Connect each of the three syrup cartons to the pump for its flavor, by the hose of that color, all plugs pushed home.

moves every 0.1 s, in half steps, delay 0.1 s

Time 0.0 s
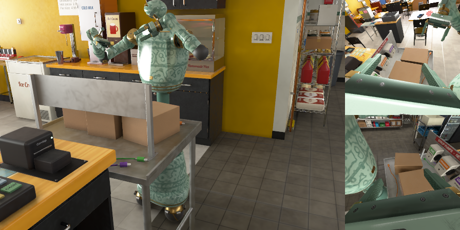C520 R391572779565551444449475418110e360593863 L443545732410544500519539590110e539566701

hold
B499498498
B496492495
B491485489
L497498507 B486478484
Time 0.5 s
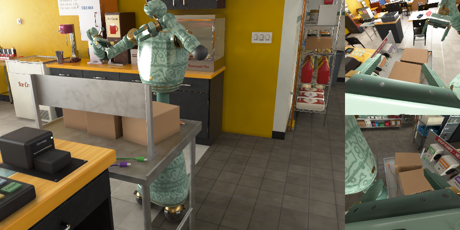C520 R391572781565551443448475418110e360593865 L442545734410544501520539590110e538566702

B483472479
R499498507 B480467476
B478464474
B478464474
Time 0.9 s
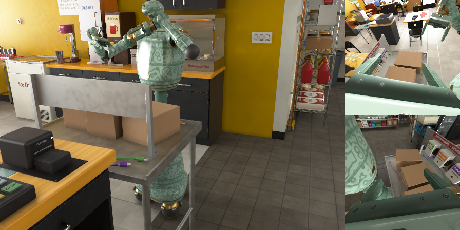C520 R383572801561551439443475422110e358593884 L432545750410544507526539588110e527566710

B479466475
B481469477
B484473480
B488479485
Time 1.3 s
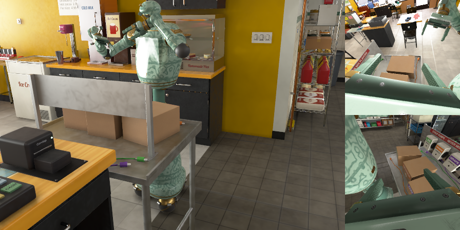C520 R377572823557551435437475426110e358593908 L422545770411544513532539586110e514566723

B492486490
hold
hold
hold
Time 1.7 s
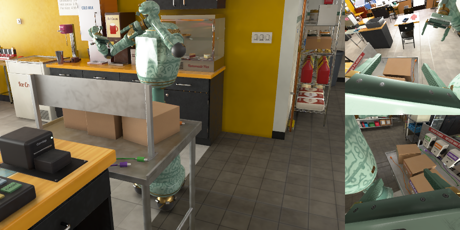C520 R375572831555551434436475428110e358593919 L418545777411544515534539585110e508566729

hold
hold
hold
R502504501e497494510 L500504503
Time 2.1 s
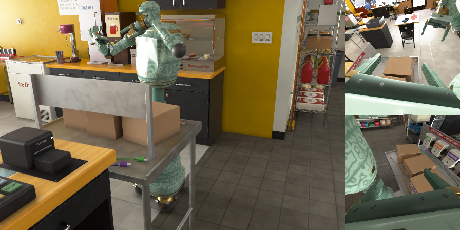C520 R375572830555551434436475428110e358593918 L419545776411544515534539586110e508566728

R501516498e493488525 L501516498e508508499
R501532498e491492537 L501534498e514520498
R500546500e494502536 L500546500e517532498
R499550502e496510530 L500550500e511538499
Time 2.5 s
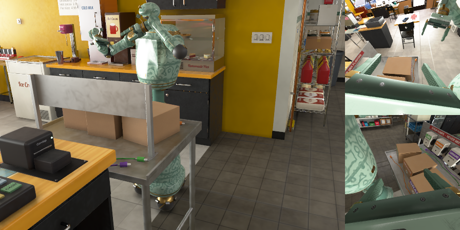C520 R375577830555551434436475427110e357591923 L419550775411544515534539586110e509568728

R499546502e495516522 L500544500e507536498
R500546500e495520519 L500546500e507536498
R501544498e495520516 L500544500e510530498
R502538501e494518513 L500538500e508526496
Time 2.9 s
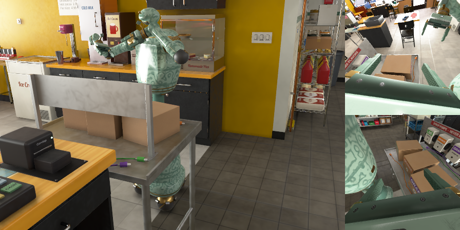C520 R375588830555551434436475427110e356594928 L418560775411544515534539586110e511576728

R502524501e492514507 L500524500e497524495
Re493502505 L500510500501500498500
hold
R502498501
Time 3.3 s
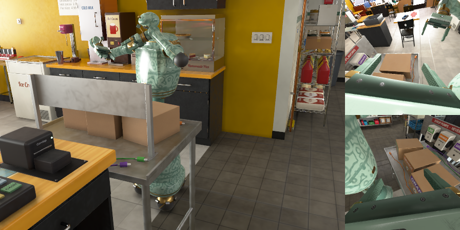C520 R375592830555551434436475428110e355597930 L418564775412544515534539586110e511580727

hold
hold
hold
L500500503502502501500
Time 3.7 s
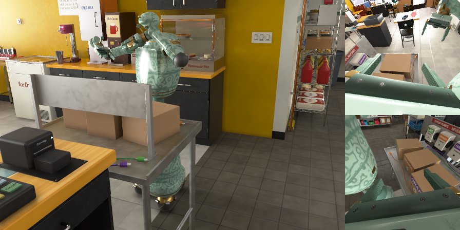C520 R375592830555551434436475428110e355597930 L418564775412544515534539586110e511580727

L500500510504506501500e503498503
L501500518508510499500e507496501
L499500527514512498500e506496499
L498500534521516499500e507498501
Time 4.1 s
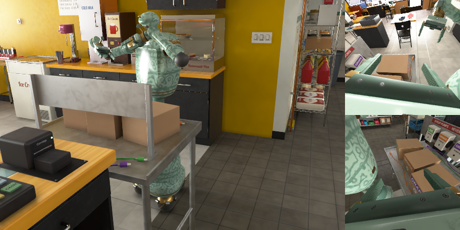C520 R375592830555551434436475428110e355596930 L418564778413544521538535586110e512580727

L499494540527520501500e512500502
L500488544533522501500e512498502
L502480545540522501500e512498502
L502470542549520503500e516498503
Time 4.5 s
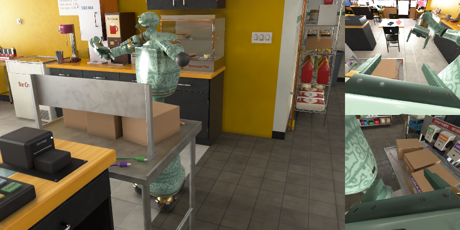C520 R375592830555551434436475427110e355596930 L418563786417537542550517585110e514579727

L498458534557516505500e519500502
L494446521565512506500e519498502
L490436500572506506500e517500504
L483428473577496506500e520500504
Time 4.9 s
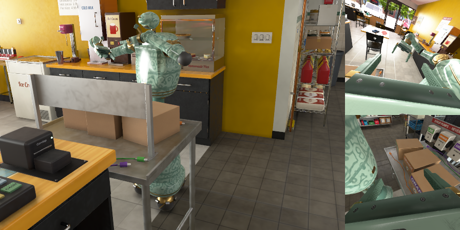C520 R375592830555551434436475428110e355596930 L417554792421512561559484579110e517579728

L474428443582488507500e519498505
L466436411586478505500e519500505
L460452378587466503500e522498505
L461476348588456502500e521496506
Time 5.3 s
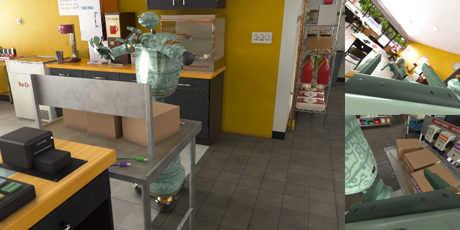C520 R375592830555551434436475428110e355596930 L411540779416476548552443563110e521578729

L465506320586446495500e521498506
L479538306583440490500e523502506
L495574299577434485500e523500506
L516604302572430481500e521496506
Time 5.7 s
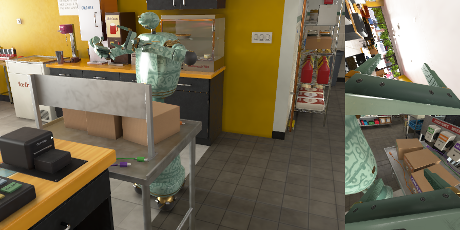C520 R375592830555551434436475428110e355597930 L405543742406466494530411534110e525578730

L540628316566428476500e522494508
L564644338559428468500e522496508
L583654362553430463500e518498507
L597652388547436461500e515500507
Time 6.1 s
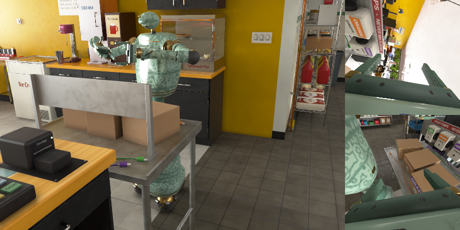C520 R375592830555551434436475428110e355596930 L414570705420498440503400498110e530577732

L606642413541440461500e513498506
L609628439535446459500e512498504
L607612460531454461500e512500504
L603596475527460463500e512500504
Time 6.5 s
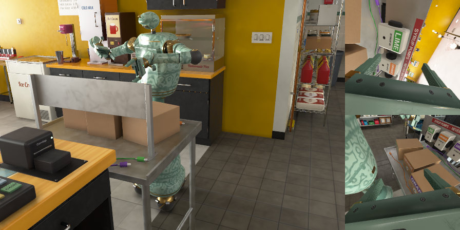C520 R375592830555551434436475428110e355596930 L436598689454536419483407468110e533577733

L591580486524466468500e507502503
L576562495518474471500e506500502
L561544498514480476500
L544528500511486483500
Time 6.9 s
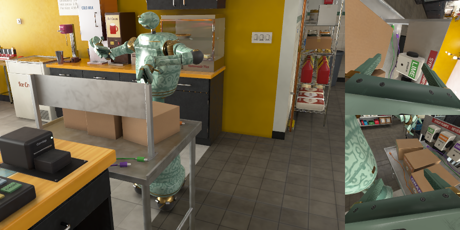C520 R375592830555551434436475428110e355596930 L454614686482555419473418450110e535577734

L526516500506492489500
L512508502
hold
hold
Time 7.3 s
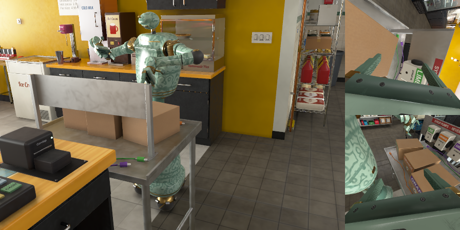C520 R375592830555551434436475428110e355597930 L459617686490559420470422446110e536577734

hold
R501498498
R504494495497500495500e500498497
R509488489494500488500e498498499
R513482480494502479500e497498497
R517474473491504472500e497498495
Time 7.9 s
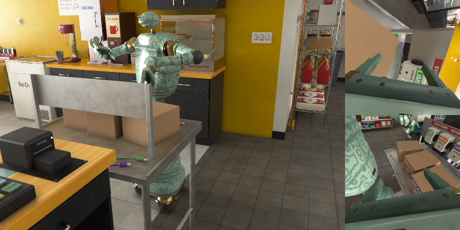C520 R376591829557547433435476428110e355596930 L458617686490559420470422446110e536577734

R516466467489506463500e497496495
R511460460488510454500e497494495
R501456454490514446500e495494493
R487454449492520440500e493494492
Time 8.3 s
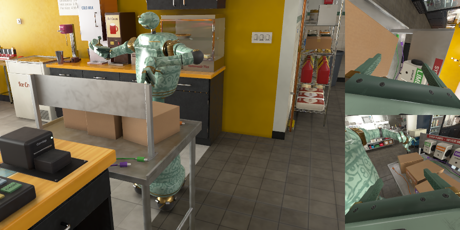C520 R379584822563527428427489432110e354596928 L458617686490559420470422446110e536577734

R470460442496528432500e493494492
R448472437502536427500e495492493
R423490436509542422500e495492493
R404518438517548419500e495492493
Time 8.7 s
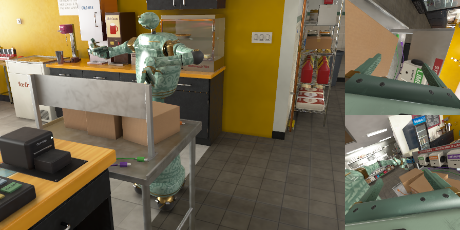C520 R373577810554497416419524447110e352594927 L458617686490559420470422446110e536577734

R387552442527554419500e493490492
R378586453534558422500e494490495
R376620472542562426500
R386650495549564429500
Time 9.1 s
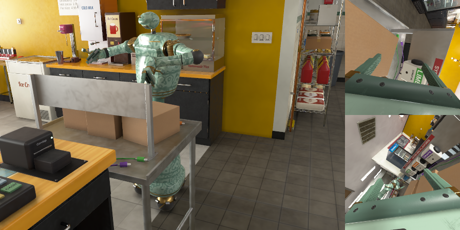C520 R351586799515492401434573484110e351592925 L458617686490559420470422446110e536577734

R397670522554564433500e497488497
R417678549558560441500e498492499
R438682571561556446500e497492497
R458670587560550454500e497492497
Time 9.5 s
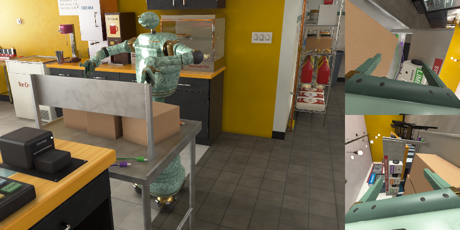C520 R330619802476530407478591535110e350590924 L458617686490559420470422446110e536577734

R475652598560544461500e497490497
R490630602555538467500e497490497
R501606598548532472500e497492497
R508580586540526479500e498496496
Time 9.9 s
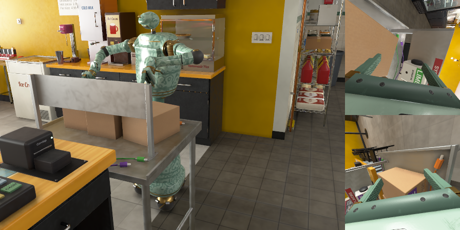C520 R324651822466571438520570569110e350589924 L458617686490559420470422446110e536577734

R508558570534520484500e498496496
R508540550524514489500e498496496
R505520529515508494500
R503506513
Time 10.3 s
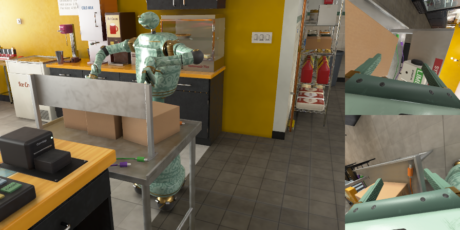C520 R326664837468587462539549578110e349588924 L458617686490559420470422446110e536577734

hold
hold
hold
R501500493500500500460 L514508514500500500460
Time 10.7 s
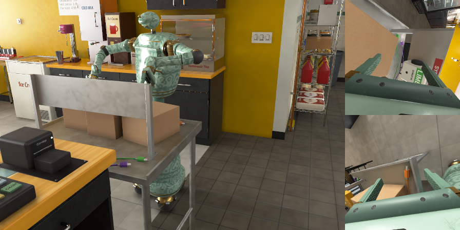C520 R326665839468588465541546579110e349587924 L458617686490559420470422446110e536577734

R500502487501500498460 L530518529503500500460
R500504484503500500460 L547534543507498495460
R500504484506500499464 L559546550512494489468
R500506484510500500500 L563550553519492482500
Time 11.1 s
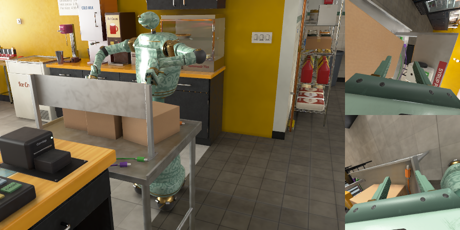C520 R326666836469589466541545580051e349588921 L465622692492562422469424443044e540577737

R498506486514500498500 L559546550523492478500
R498506486514502498500 L555540550526492474500
R500506487514502498500 L554536551529490474500
R502508488517500498500 L553532555529490474500
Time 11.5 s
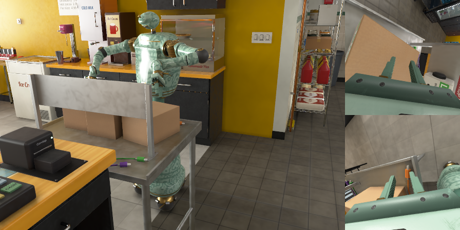C520 R326667833469592475542537583038e347589915 L477631703506574433462440430038e544576739

R502508488517500498500 L553530558527490473500
R500508487517502498500 L552528560526490474500
R502508488517502498500 L551526561527490476500
R502508488517502498500 L549524563529490474500
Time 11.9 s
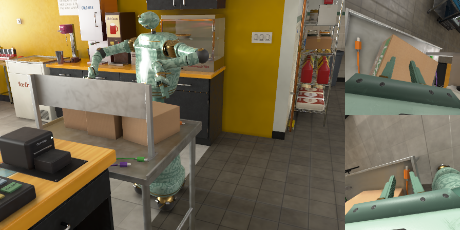C520 R326669830471595486543526587038e345590906 L488638715524582448458461418038e545576739

R503508490518502499500 L547524563527490473500
R503510490518500499500 L544528564527490473500
R503510490517500498500 L542534562526490474500
R503510490517502498500 L543546565523490478500
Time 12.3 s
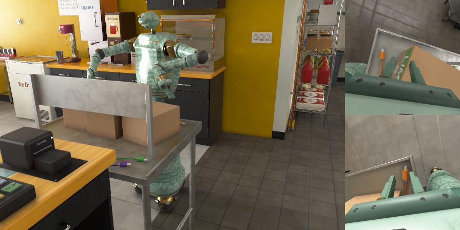C520 R326671828471596499543514589038e344591897 L498643727543584467459485410038e544578739

R503510493516502500500 L540558568519492482500
R503512493514500498500 L531576561514496488500
R503512493513500500500 L518588548507498495500e473532489
R505512491510502500500 L505594529e463536486
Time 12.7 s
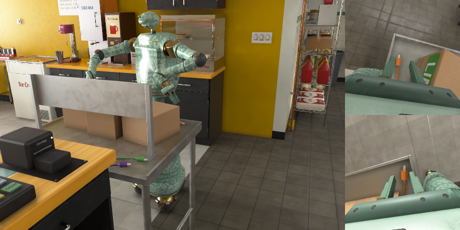C520 R327674827473596509544504590038e345592889 L505657740553582478462500407038e541582737

R503514490506502499500 L493592515
R503512490504500498500 L488574506
R502510494 L490552502
L494526501
